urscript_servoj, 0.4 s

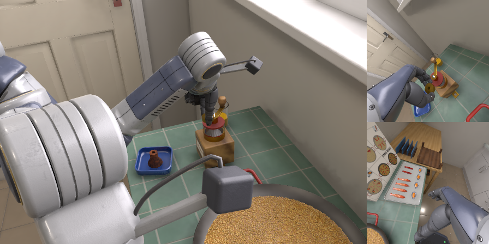R joints -55 83 66 108 -97 -87 44, 459 -257 279, 26 18 -95, -2 -98 -19, 96, tips 15 -12 123, 21 106 124, 4 106 125, -13 107 122, -28 104 102. L joints -11 45 13 82 -53 -116 63, 520 307 170, -1 -1 -100, 1 -100 1, 21, tips 15 -29 124, 24 -66 125, 6 -65 125, -10 -43 56, -22 -42 51. Torso joints 572. Base. Camera 481 -352 633, -3 81 -58, 100 -3 -8
servoj([-0.9513, 1.4433, 1.1441, 1.8786, -1.6983, -1.5211, 0.7705]) # right
rq_move(0) # right
set_thumb([0.015, -0.012, 0.123]) # right
set_index([0.021, 0.106, 0.124]) # right
set_middle([0.004, 0.106, 0.125]) # right
set_ring([-0.013, 0.107, 0.122]) # right
set_little([-0.028, 0.104, 0.102]) # right
servoj([-0.1889, 0.7898, 0.2330, 1.4348, -0.9232, -2.0189, 1.0938]) # left
rq_move(198) # left
set_thumb([0.015, -0.029, 0.124]) # left
set_index([0.024, -0.066, 0.125]) # left
set_middle([0.006, -0.065, 0.125]) # left
set_ring([-0.010, -0.043, 0.056]) # left
set_little([-0.022, -0.042, 0.051]) # left
set_torso([0.572])
set_base([0.000, 0.000, 0.0000])

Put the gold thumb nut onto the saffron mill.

servoj([-0.9517, 1.4434, 1.1440, 1.8807, -1.6983, -1.5211, 0.7688]) # right
servoj([-0.2055, 0.9388, 0.4420, 1.2445, -1.1069, -1.9351, 1.1755]) # left
rq_move(237) # left
set_thumb([0.016, -0.044, 0.119]) # left
set_index([0.023, -0.058, 0.123]) # left
set_middle([0.006, -0.057, 0.122]) # left
set_base([0.000, 0.000, 0.0002])
